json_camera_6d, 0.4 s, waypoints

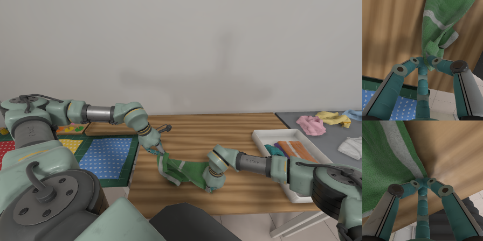R 136 312 631, -1 76 65, 36 60 -71, 0, tips 0 -6 148, 6 2 149, -5 3 149. L -103 147 636, 27 71 66, 70 32 -64, 2, tips 0 17 147, 5 0 148, -4 -2 149. Base. Head 37 39. Camera 1440, 0 -77 -63
{"right": {"position": [0.136, 0.312, 0.631], "rotation": [0.931, -0.227, 0.285, 0.364, 0.604, -0.709], "gripper": 0.000, "thumb": [0.000, -0.006, 0.148], "index": [0.006, 0.002, 0.149], "middle": [-0.005, 0.003, 0.149]}, "left": {"position": [-0.103, 0.147, 0.636], "rotation": [0.659, -0.632, 0.408, 0.702, 0.321, -0.636], "gripper": 0.002, "thumb": [0.000, 0.017, 0.147], "index": [0.005, 0.000, 0.148], "middle": [-0.004, -0.002, 0.149]}, "base": [0.000, 0.000, 0.000], "head": [0.650, 0.682]}

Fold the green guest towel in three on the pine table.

{"right": {"position": [0.136, 0.314, 0.633], "rotation": [0.931, -0.227, 0.285, 0.364, 0.603, -0.709], "gripper": 0.028, "thumb": [0.000, 0.014, 0.135], "index": [-0.022, -0.013, 0.127], "middle": [0.022, -0.013, 0.127]}, "left": {"position": [-0.096, 0.158, 0.640], "rotation": [0.659, -0.628, 0.414, 0.702, 0.315, -0.639], "gripper": 0.019, "thumb": [0.000, -0.001, 0.138], "index": [-0.022, 0.013, 0.128], "middle": [0.022, 0.013, 0.128]}, "base": [0.000, 0.000, 0.000], "head": [0.649, 0.682]}
